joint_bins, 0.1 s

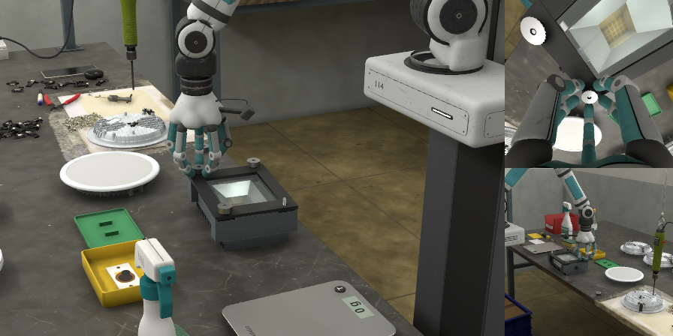R joints 22 31 117 0 31 -14, 487 -176 89, 0 0 -100, 99 -14 0, 34, tips 0 -25 147, 24 -8 147, 14 20 146, -15 20 146, -24 -8 146. Torso joints 677. Camera 1080 1187 716, -42 -82 -39, -89 46 0

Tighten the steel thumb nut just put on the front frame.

128 128 128 128 128 87 55 128 128 128 128 128 128 128 128 128 128 128 128 128 128 128 128
